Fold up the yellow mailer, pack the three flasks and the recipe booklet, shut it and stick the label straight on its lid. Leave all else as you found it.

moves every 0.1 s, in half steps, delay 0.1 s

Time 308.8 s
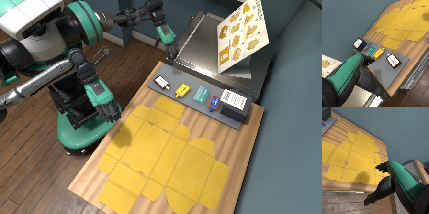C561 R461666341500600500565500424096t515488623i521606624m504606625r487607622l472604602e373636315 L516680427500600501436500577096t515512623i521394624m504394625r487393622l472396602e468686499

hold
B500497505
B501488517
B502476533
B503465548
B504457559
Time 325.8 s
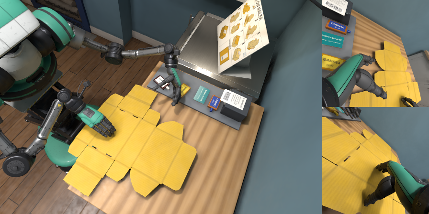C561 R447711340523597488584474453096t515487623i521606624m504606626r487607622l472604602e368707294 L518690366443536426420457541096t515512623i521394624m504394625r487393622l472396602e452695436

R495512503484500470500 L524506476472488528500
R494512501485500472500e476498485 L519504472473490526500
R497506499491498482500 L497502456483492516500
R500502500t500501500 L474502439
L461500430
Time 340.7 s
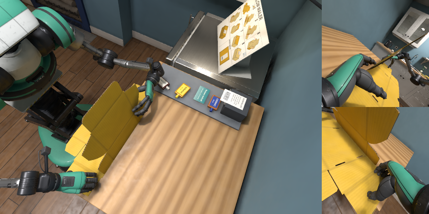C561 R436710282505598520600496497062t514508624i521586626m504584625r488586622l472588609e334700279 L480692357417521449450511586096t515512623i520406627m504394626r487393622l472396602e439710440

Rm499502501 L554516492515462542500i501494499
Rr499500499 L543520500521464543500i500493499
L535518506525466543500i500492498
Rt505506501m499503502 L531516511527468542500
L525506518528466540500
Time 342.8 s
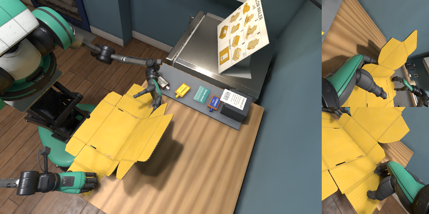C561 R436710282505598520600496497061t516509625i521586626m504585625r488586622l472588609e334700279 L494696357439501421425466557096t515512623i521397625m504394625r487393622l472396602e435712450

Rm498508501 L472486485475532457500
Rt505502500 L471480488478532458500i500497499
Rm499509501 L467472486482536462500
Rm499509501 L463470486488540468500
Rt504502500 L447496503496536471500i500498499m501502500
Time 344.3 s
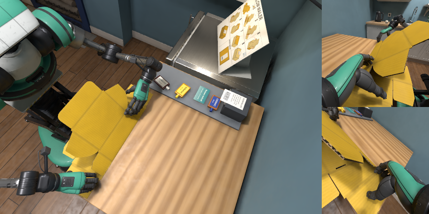C561 R436710281505598520600496497066t516508625i521586626m505591626r488586622l472588609e334700279 L472702364438577488492509599096t515512623i521385620m505395625r488394622l472395602e446703443

Rm499500501 Li500509504
Rm499499501 Li500508504
Rm499498501 L499510498505500502500
Rt502504500 Li500504502m498505502
Rm499497501 L500508500m498506502
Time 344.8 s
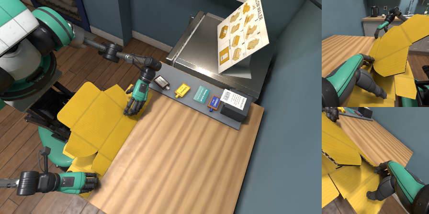C561 R436710282505598520600495497066t516507624i521586626m504590626r488586622l472588609e334700279 L472702364443582492497507600096t515512623i521392623m505391624r488393622l472395602e447701443

Rm499497500
Rt502505500m500496500 Li500503501m498507501
Rm500495500 L502506499503498505500i500503501
Rt502506500 L502500499495490521500i500503501m498507501
Rm499494500 L504490498489480540500m499506501
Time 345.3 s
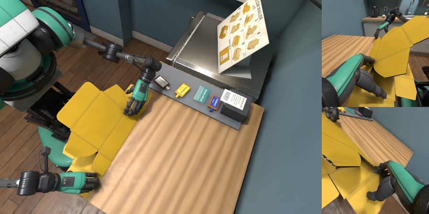C561 R436710282505598520600495497067t515506624i521586626m504589625r488586622l472588609e334700279 L472702364441580491495508600096t515512623i521395624m503394625r488393622l472395602e447701443

Rt502507500m499493500 L506484494485474549500m500504501
L507482492483472550500
Rt502508501m499492501 L512480489481474551500i501497499m501501500
Rr499500500 L519480485481476551500i500496499m501499500
Rt502509501m500491501 L534484480483474550500m501499500
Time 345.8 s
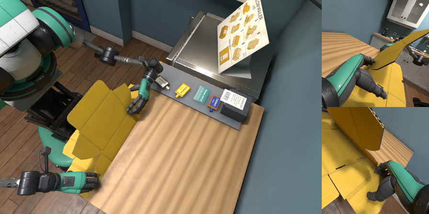C561 R436710282505598520600495497067t515506624i521586626m504589625r488586622l472588609e334700279 L474696361418544463466515593096t515512623i521398625m503398626r488393622l472395602e441708443

Rm500491500 L546488476489470547500i500497499m501498500
L556500477498464544500m501498499
Rt502510500m500490499 L561510483508460541500m501498499
L551516493517462541500
Rt503510500r501500500 L540520504522466542500m500499500
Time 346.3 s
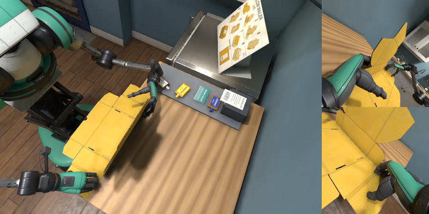C561 R436710282505598520600496497064t515506624i521586626m504584625r487586622l472588609e334700279 L487693356424510436435497576096t515512623i521394624m504395625r488393622l472395602e437712441

L534518509523468544500
Rt502510500m499498501 L529514512524468541500
Rm499499501 L525504521527466538500
Rm499500501 L519494526529466534500
Rm499501501 L509494518518478522500
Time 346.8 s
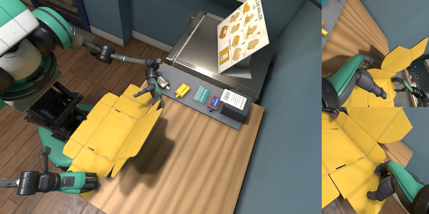C561 R436710282505598520600496497062t515507624i521586626m504582625r488587622l472588609e334700279 L495695359446502416424456548096t515512623i521394624m504394625r488393622l472395602e434712451

Rm500502501
Rt503510500m500502501
Rm500503501
R504520503m500504501r499500500 L505498504
R504502503 L513486534500502496500
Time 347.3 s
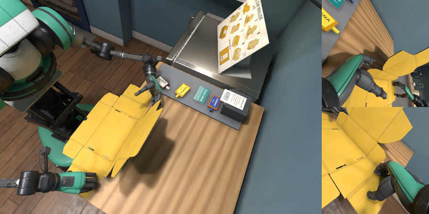C561 R436710282505598520600496497061t515508624i521586626m504582625r488586622l472588609e334700279 L496695361451503413424449541096t515512623i521394624m504394625r488393622l472395602e434711455

R502482504502500499500t503508501i500502500m500507502r499502500l500502500 L518474563501506488500
R496468509500494496500t500498500m500508501 L501480558502514474500
R486462512501486493500t498494500i500499500m500501500r500499500l500499500 L478492536503522458500
R481474515502480490500t498489500i500503500m500502499r500503500l500502499 L466502520502528449500
R479488516501478488500t498493500i500501500m500499499r500501500l500501500 L461508512502528449500
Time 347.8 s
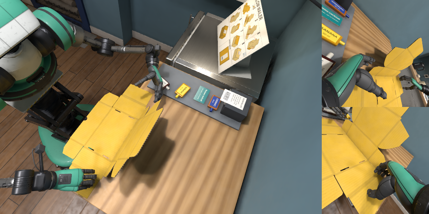C561 R434703284507598521600492504061t516512625i521586626m504589626r487587622l472589609e334699278 L495691373443517419420467550096t515512623i521394624m504394625r488393622l472395602e434709461

R479494516501478488500t499491500i500506500m500504500r500506500l500506498 L462512509502528449500
R480494517501480488500t500496500i500503500m500502500r500503500l500502500 L460510510502528449500
R480494517501480488500t500493500i500506500m500506500r500506500l500505498 L461508512502528449500
R478494518502478490500t500496500m500503500r500503500l500502499 L458508511502528449500
R477494517502478490500t500494500i500506500m500506500r500505500l500505498 L458508511504528448500
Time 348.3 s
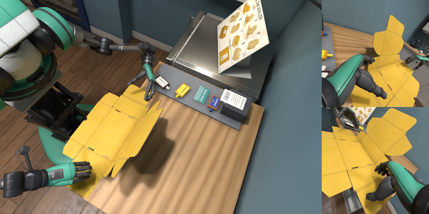C561 R429702288513596523595481524078t515500625i521593626m504593625r487594622l472594607e328701280 L484695376440548436429503570096t515512623i521394624m504394625r488393622l472395602e432709463

R479496516502478490500 L460510510504528448500
R480496517501478488500t500495500i500504500m500505500r500505500l500504498 L457510509502528449500
R480494517501478488500t500496500i500503500m500504500r500504500l500503498 L455510510502528449500
R479494516502478490500t500496499i500504499m500505499r500505500l500504498 L456510512502530449500
R479496516502478490500t500497499i500503499r501504500 L456510512502530449500
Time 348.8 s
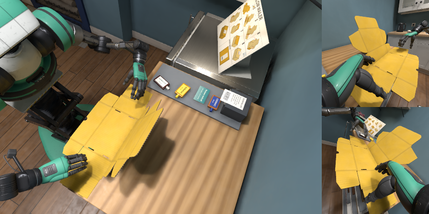C561 R423700293519595527586471542092t515493625i521601626m504600626r487600622l473598606e325704283 L473698380456576452458530586096t515512623i521394624m504394625r488393622l472395602e428710467

R480498517501478488500t500496499i500504499m500504500r501505500l499505497 L455510510502528449500
R480502517502478490500t500498500i500502500m500501501r500502500l500502499 L455514510503526451500
R486518512502484492500t500497499i500502499m500503500r500503500l500503499 L462524509503524455500
R492536506502490495500m500502500 L470538507501522463500
R496546502 L484552504500512479500
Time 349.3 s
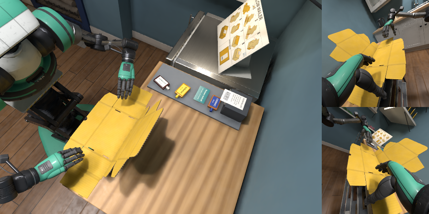C561 R419702297523592532574463556096t515489623i521604625m504605625r488606622l472603603e323707286 L463703383485591462497538593096t515512623i521394624m504394625r488393622l472395602e422711472

R502544499500498500500i500501500 L500558500
R513528495 L514538493
R521510489 L523512488
R525502487 L526500489500502500500
R523500488500504500500 L524500490
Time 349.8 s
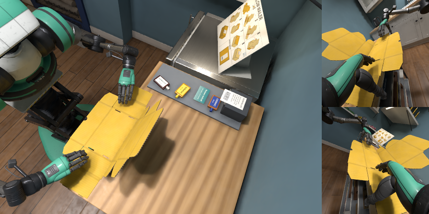C561 R422709296522592532573462557096t515488623i521606624m504606625r488607622l472603603e323709289 L465713382489592463502538593096t515512623i521394624m504394625r488393622l472395602e418713472

R522500491 L521498489500502500500
R520500491500504500500 L521498489500502500500
R512500493500504500500 L524498490500502500500
R502492499 L522500491500502500500
R489458506 L512500493
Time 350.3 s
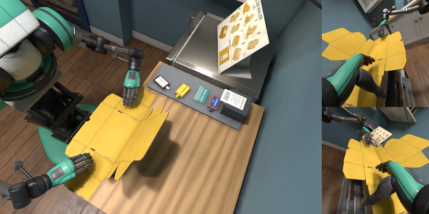C561 R426709293523592532575462555096t515487623i521606624m504606625r488607622l472603603e327709287 L471713379488592463505537593096t515512623i521394624m504394625r488393622l472395602e424712468

R482428509 L502492499
R486446507 L489458506
R495480503 L481430510
L484446508
hold
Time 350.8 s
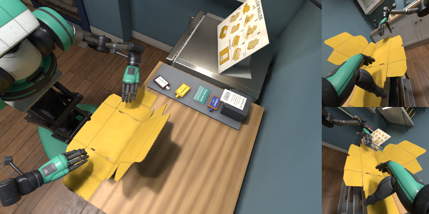C561 R424699295523592531575462555096t515487623i521606624m504606625r488607622l472603603e327706284 L470703379488592463505537593096t515512623i521394624m504394625r488393622l472395602e428710468

L500498500500502500500
L500500500
hold
hold
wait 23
R525500516491492505500t500502501i500499501m500498500r500498500l499500500 L515490508500488521500
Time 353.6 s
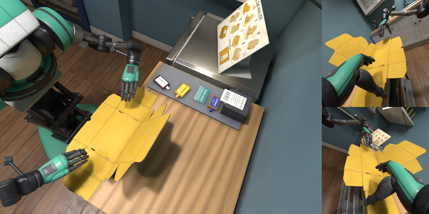C561 R424699295523592531575462555096t515487623i521606624m504606625r488607622l472603603e328706284 L470702380488592464505537593096t515512623i521394624m504394625r488393622l472395602e428709468

R552502534482482509500t500504501i500497501m500497500r500496500l500499501 L531482515501476540500
R564504539480480513500t500503501m500497500 L540480520501474549500
R562504540481480512500t500503501i500498501m500498500r500499499l500499501 L539480518501474549500
R560502541482480509500t500505501r500498499 L536480517503472548500
R560504541482480509500t500510502i500499500m500499500r500498500 L534480518502472546500
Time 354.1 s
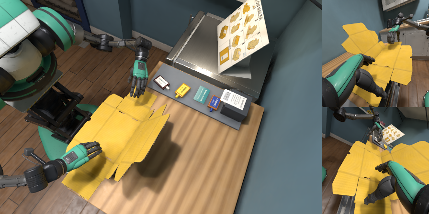C561 R437700303510598520567479571096t515491624i521601626m504603625r488603622l472602604e344701279 L477698383462583459472532591096t515512623i521394624m504394625r488393622l472395602e432707467

R559506539484482508500t500501500r500498500 L533482516500472547500
R560508536485482506500t500505501i500498501m500497500 L536484513500474547500
R561512533488484502500t500496499i500500499m500498500 L535486506502474546500
R558516533489484501500 L534488500502472546500
R554518530491486500500i500501499 L534492491503472548500
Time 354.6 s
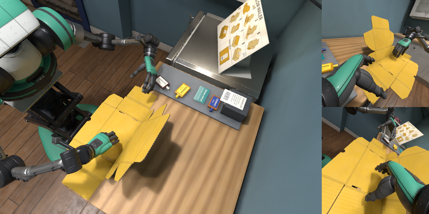C561 R451703312501600507556493583088t515497625i521599626m504601625r488601621l472600605e367696283 L485693386443564449442513581096t515512623i521394624m504394625r488393622l472395602e435704467

R547520525493488499500i500501500 L534492487503474548500
R528524515497492499500 L533496478502474546500
R510524506 L535500468502472546500
R500524500 L535502463502472546500
R497520499 L534500462500472547500
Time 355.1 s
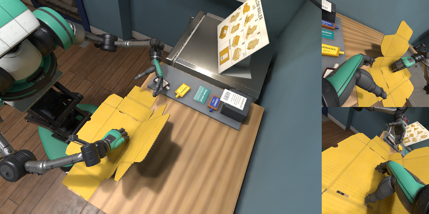C561 R461709317500600503548498588092t515494624i521600625m504601625r488601621l472600605e376694288 L496691380435534432424477561096t515512623i521394624m504394625r488393622l472395602e439703463

R499518498 L534502462501472549500
R499522498 L533504460503472548500
R499524498 L529506453502472546500
L521512441503474544500
Rt500502501 L497524427502482529500
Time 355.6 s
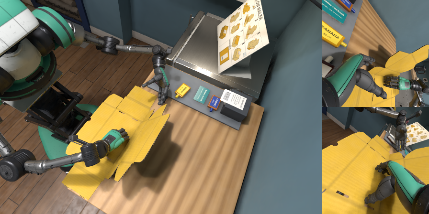C561 R461710318502600502548497588093t515492624i521600625m504600624r488601621l472600605e376695288 L504691368446507416429443541096t515512623i521394624m504394625r488393622l472395602e442702457

L476530425502492512500
L478522450
Rm500502502
hold
Rt500502500
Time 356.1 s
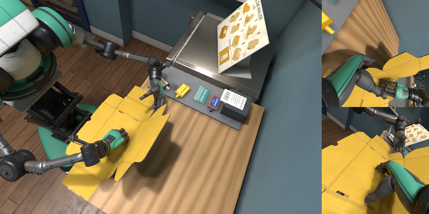C561 R461710318502600502548497588092t515493625i521600625m504600625r488601621l472600605e376695288 L501695355450503413432436537096t515512623i521394624m504394625r488393622l472395602e441705451

R498524496499500503500
hold
R499526498
R499530498m500502501
Rt499503501 L490498503
R498532496 L472490515
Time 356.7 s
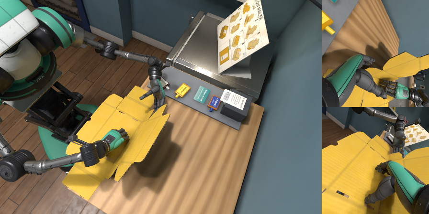C561 R461710318503600502548497588093t515492624i521600625m504600625r488601621l472600605e375695288 L501695356450503413432436537096t515512623i521394624m504394625r488393622l472395602e441705452

Rm500503501 L458484522
Rt499504501 L453482523
L452482512
L452480498
Rm500503501 L453480484r500503500
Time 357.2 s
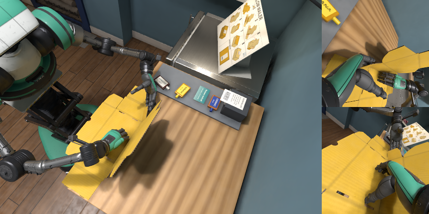C561 R461710318503600502548497588093t515492624i521600625m504600625r488601621l472600605e375695288 L489691361451503413432436536096t515512623i521394624m504394625r488391621l472395602e436707461

Rt500504500 L456486469
Rm500504501 L465494455501500502500
L475502445
Rt500505501 L485508442r500499500
L493512445
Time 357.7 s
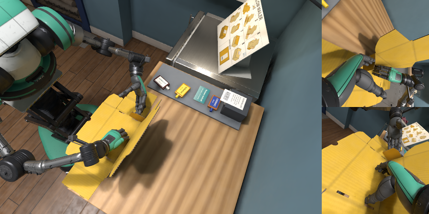C561 R461710318503600502548497588093t515492624i521600625m504600625r488601621l472600605e375695288 L478687352451503413432436536096t515512623i521394624m504393625r488394621l472395602e435709460

L506506481
L520494542
Rt500505502 L531488583499502498500
L535488592497502495500
L512498582493506488500
